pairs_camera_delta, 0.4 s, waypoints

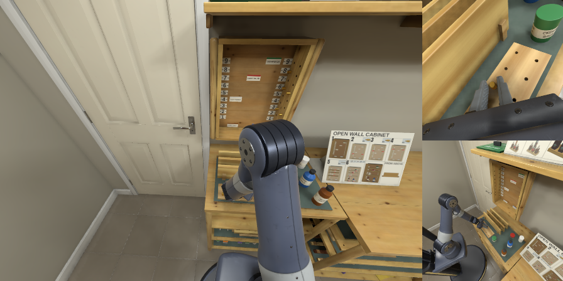R 199 246 740, 53 22 82, 67 48 -56, 19. Base. Camera 1563, 0 -76 -65

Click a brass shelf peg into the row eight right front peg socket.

position x=+2 y=+1 z=+4 rotation rx=-0.1 ry=+0.0 rz=+0.0 grip=-19 | base forward=+0 left=+0 turn_left=+0.0
